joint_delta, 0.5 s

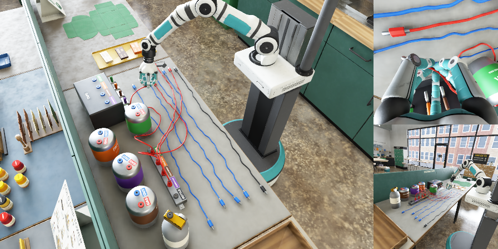R joints 38 55 80 26 45 -87, 606 -332 80, 22 23 -95, 83 47 30, 15, tips 0 -17 144, 8 -3 140, 10 12 144, -9 13 144, -15 -5 144. Torso joints 748. Base. Camera 1008 910 1285, -30 -56 -78, -88 47 0

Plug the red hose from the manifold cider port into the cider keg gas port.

R422299740381247807485t500514493i490503494m488485489r511485489l517506489 B500500500
